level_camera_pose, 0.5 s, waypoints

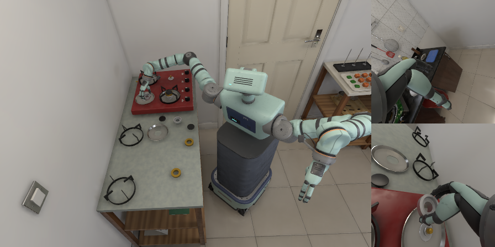R -377 983 1204, 0 100 -1, -63 -1 -78, 50, tips 13 6 105, 21 69 106, 6 69 105. L 345 733 345, 0 100 0, 49 0 87, 81, tips 13 10 103, 18 -89 104, 3 -90 105. Base. Camera 1118, -7 73 68, 100 9 0
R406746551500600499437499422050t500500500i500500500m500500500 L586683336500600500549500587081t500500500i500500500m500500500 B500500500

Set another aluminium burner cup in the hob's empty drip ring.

R397747565500600500430500428035t502526496i498487499m500487497
